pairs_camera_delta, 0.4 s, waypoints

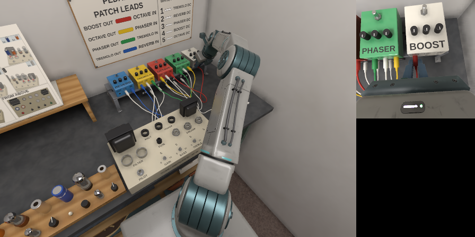R 113 -306 995, -30 22 93, 83 -42 36, 13. Base. Head -30 50. Camera 665, 0 -65 -76

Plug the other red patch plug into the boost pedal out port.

position x=-3 y=-2 z=+1 rotation rx=+0.5 ry=+0.0 rz=+0.0 grip=+15 | base forward=+0 left=+0 turn_left=+0.0
